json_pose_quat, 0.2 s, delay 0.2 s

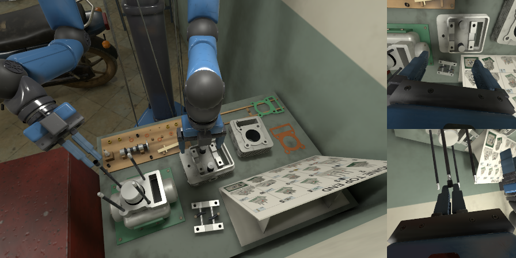R 593 -117 315, 58 57 -58, -70 71 0, 10. L 540 135 214, 0 0 -100, 0 100 0, 94. Base. Camera 803 72 714, -54 9 -84, 15 99 1
{"right": {"position": [0.593, -0.117, 0.315], "rotation": [0.423, -0.338, 0.823, 0.174], "gripper": 0.010}, "left": {"position": [0.540, 0.135, 0.214], "rotation": [0.000, 0.000, -1.000, 0.000], "gripper": 0.094}, "base": [0.000, 0.000, 0.000]}

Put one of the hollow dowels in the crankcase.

{"right": {"position": [0.593, -0.117, 0.291], "gripper": 0.000}}
